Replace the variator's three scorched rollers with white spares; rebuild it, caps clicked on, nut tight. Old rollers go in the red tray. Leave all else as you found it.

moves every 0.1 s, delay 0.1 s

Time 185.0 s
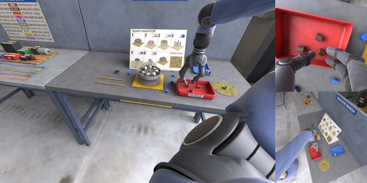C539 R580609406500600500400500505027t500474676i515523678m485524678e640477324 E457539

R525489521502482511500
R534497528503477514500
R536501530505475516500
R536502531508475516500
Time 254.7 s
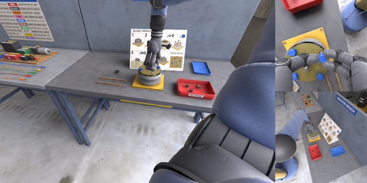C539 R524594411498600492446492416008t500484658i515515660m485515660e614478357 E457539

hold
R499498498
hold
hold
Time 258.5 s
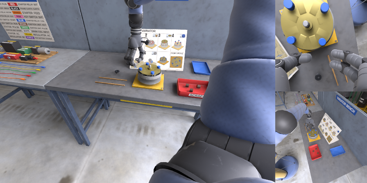C540 R495594430500600494446495416045t500466659i515533660m485533660e584471369 E457539

R454511530503500501500
R454513529504500501500
R458516527e461523526
R463520524503500500500e473538531
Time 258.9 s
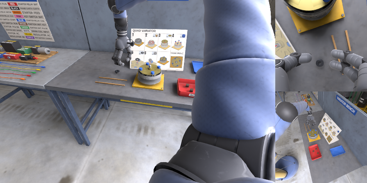C539 R473601444500600497446498416045t500466659i515533660m485533660e556476381 E457539

R472526520e479538528
R479530514
R487526507502500501500
R494522502
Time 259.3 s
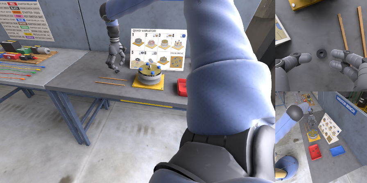C540 R463613451501600498446499416045t500466659i515533660m485533660e548486388 E457539

R499513500
R500503499
hold
hold
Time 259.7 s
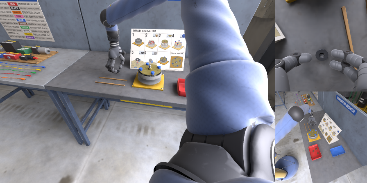C540 R462618451500600499446500416045t500466659i515533660m485533660e546489390 E457539

R500504499
R500509499
R500511499
R499510499
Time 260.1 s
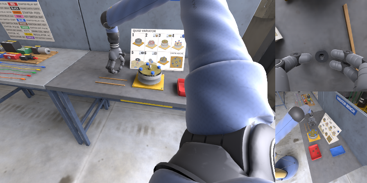C540 R462621452500600500446500416045t500466659i515533660m485533660e546490391 E457539

hold
R500499498
hold
hold
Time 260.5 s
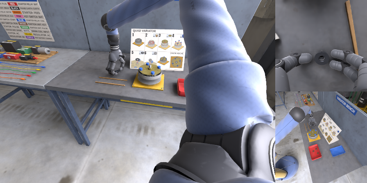C540 R462623451500600500446500416045t500466659i515533660m485533660e546492391 E457539

R500499499t500506500i500496500m500496500
Ri500495500m500495500
Rt500506500m500495500
Ri500495500m500495500
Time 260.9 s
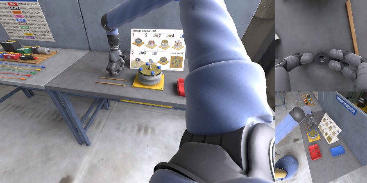C540 R462624452500600500446500416036t500471659i515529660m485530660e546492392 E457539

Rt500502500i500495500m500495500
Rt500502500i500495500m500495500
Rt500502500i500495500m500495500
Rt500503500i500495500m500495500
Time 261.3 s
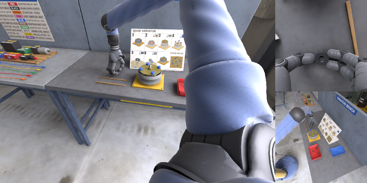C540 R462623452500600500446500416028t500473659i515524660m485524660e546492392 E457539

Rt500498500i500501500m500495500
Rt500500499i500499499m500499499
Rt500504497i500497498m500498498
Rt500506497
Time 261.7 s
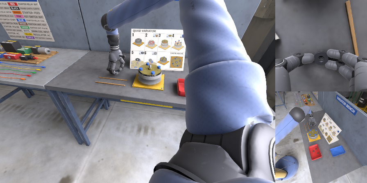C540 R462623452500600500446500416027t500472659i515523660m485521660e546492392 E457539

R500497499t500504498
R500493498i500497499
R500489498t500503499m500497499
R500486499t500505499i500495499m500496499
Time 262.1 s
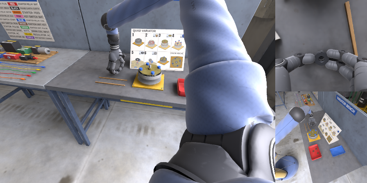C540 R462622451500600500446500416025t500474657i515522659m485522659e546491391 E457539

R500485499
R500490499
Rt500505498i500495498m500495498
hold
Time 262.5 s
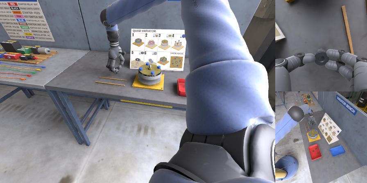C540 R462618452500600500446500416024t500475658i515522660m485521660e546489390 E457539

Rt500506498
R500496498i500494498
R502485497
R506473495
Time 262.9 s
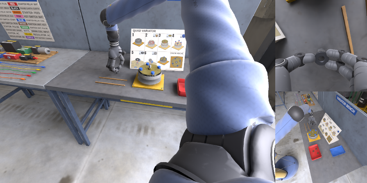C540 R462617451500600500446500416024t500475658i515522660m485521660e546489390 E457539

R518464490m500495498
R532461484e534487488
R543466479t500507497i500494497m500494498
R550473476
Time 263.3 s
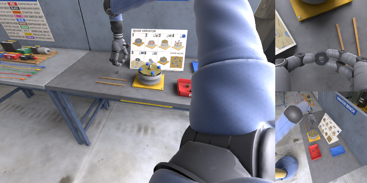C540 R472602447499600500446500416024t500475658i515521660m485521660e557482385 E457539

R554479474
R555483473
R555485473498501499500
R553486474
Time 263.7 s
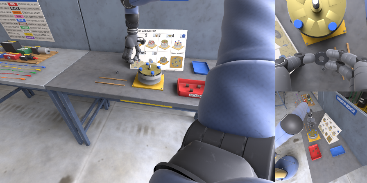C540 R495594437499600500446500416023t500475658i515521660m485520660e582480377 E457539

R551487476e547511483
R549489477
R537498481e530508486
R520509489e509497492
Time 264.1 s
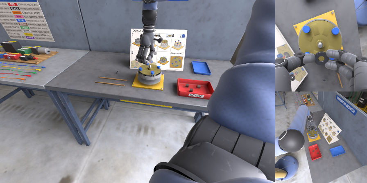C539 R517589427498600499445499416023t500475658i515521660m485520660e606484368 E457539

R506511495e496493498
R501506498
hold
R502498498
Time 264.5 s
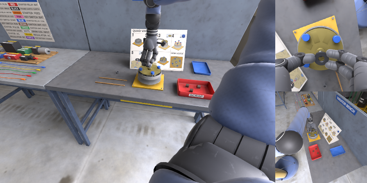C539 R520594426500600499445499416023t500475658i515521660m485520660e609483365 E457539

hold
R501501499e497500501
R501507499500500499500e495497501
R502509499e495497501
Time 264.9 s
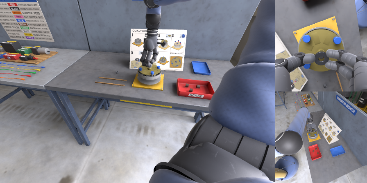C539 R520595426500600498445499416023t500475658i515521660m485520660e607482365 E457539

R501509499e496497501
R501508499e497500502
R500508498e499504504
R500505498t500505499i500493498e501506504
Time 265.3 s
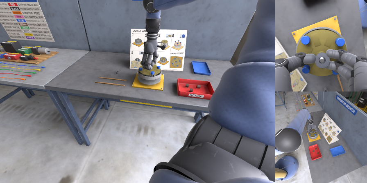C539 R521599426501600498445499416019t500477657i515521659m485516658e606480365 E457539

Re501505503
R499502498
Rt500506498i500493498m500500502
hold
Rt500503499i500497499m500500501
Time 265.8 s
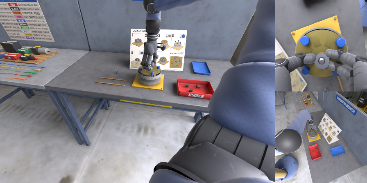C539 R521599426500600498445499416018t500477658i515519659m485514656e606481365 E457539

R500500499t500500499i500501500m500501500
Rt500498500i500502500m500502500
R499499499t500497500i500503500m500503500
R499498498t500496501i500504500m500505501
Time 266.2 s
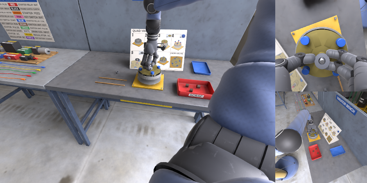C539 R521600426500600498445499416021t500475658i515522659m485515655e606481365 E457539

R499497498t500492500i500509500m500513503
R500497498t500493501i500509500m500517504
Rm500518504
Rt500498500m500509503
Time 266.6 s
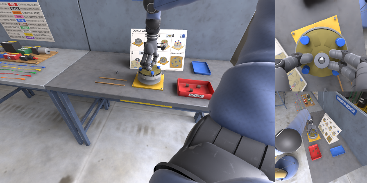C539 R521599426501600498445499416041t500467659i515531659m485531659e606481365 E457539

Rm500501501
Ri500500501
hold
hold
R500493499
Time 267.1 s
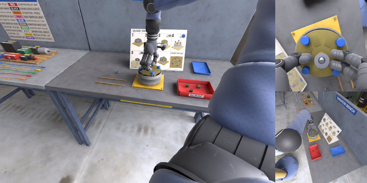C539 R521599426501600498445499416043t500467658i515532660m485532660e606481365 E457539

R500484499
R501479501
R504480504
R507487509
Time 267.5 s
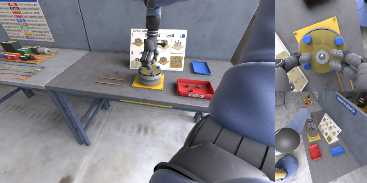C539 R521594426500600499445499416043t500467658i515531660m485532660e606478363 E457539

R509495513
R507502510
R503504504
R501505499
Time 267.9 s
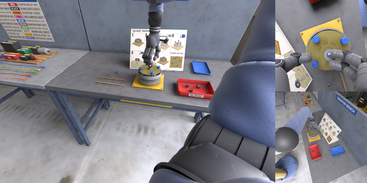C539 R524592431500600498445499416043t500467658i515531660m485532660e606478363 E457539

R500505498
R500504499
R500501499
hold
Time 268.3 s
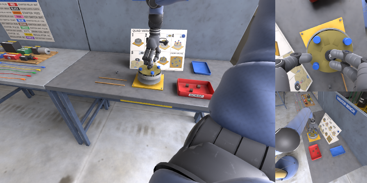C539 R524595432501600498445499416043t500467658i515531660m485532660e606479364 E457539

hold
hold
R499497498t500502500i500499499
R498489499t500505500i500495499m500495500
R494482500t500505500i500495500
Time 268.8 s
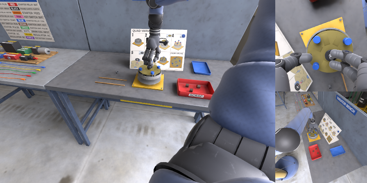C540 R524594431501600498445499416041t500468658i515531660m485532660e606479364 E457539

R478487506500501500500
R460499513500503500500t500501500i500499500m500499500
R449509517500503500500t500501500m500499500
R446512518501503500500t500500499i500498499m500498499
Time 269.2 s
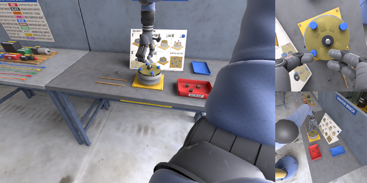C539 R512591436501600498443499418033t500472658i515527660m485527660e596475367 E457539

R446512517501504501500t500501500i500499500m500499500
R446512517501504502500t500500501i500500501
R448512517501504501500t500500501i500501501
R449514517502504501500
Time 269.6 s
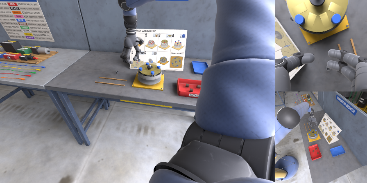C540 R488598444501600498439499421032t500472659i515526660m485527660e573475376 E457539

R452519515502503501500e464526526
R459523513501503501500e470531526
R469528511
R476529507501501502500
